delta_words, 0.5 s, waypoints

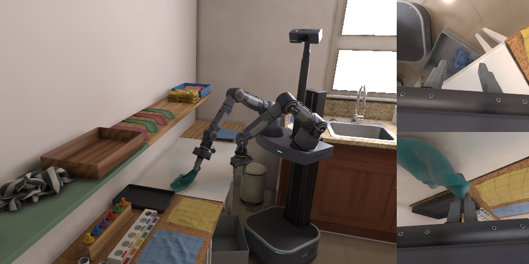R -3 797 1613, -39 82 -41, 73 0 -68, 4. L 252 799 1525, 0 100 0, -86 0 -52, 55. Base. Camera 1670, 0 33 94, 100 -1 0

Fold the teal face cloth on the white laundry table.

R right 41 up 68 away 56 tipaway 5 cw 1 tipright 5 close 4 L right 1 up 2 away 3 tipaway 1 ccw 2 tipleft 1 close 3 B500500500
